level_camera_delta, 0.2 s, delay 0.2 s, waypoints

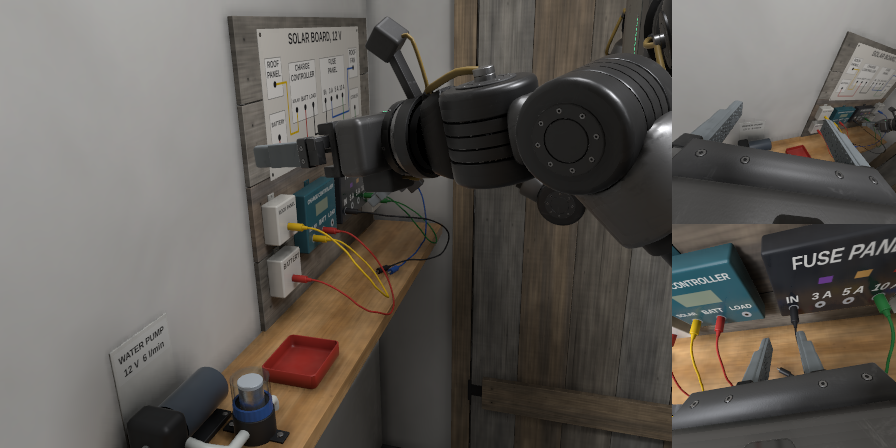R 74 375 1322, -73 65 20, 26 -1 97, 35. L -29 106 580, -69 15 71, 72 1 70, 110. Base. Camera 553, -2 31 95, 100 6 0

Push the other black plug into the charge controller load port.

R530527469502485496501 L500500500 B500500500
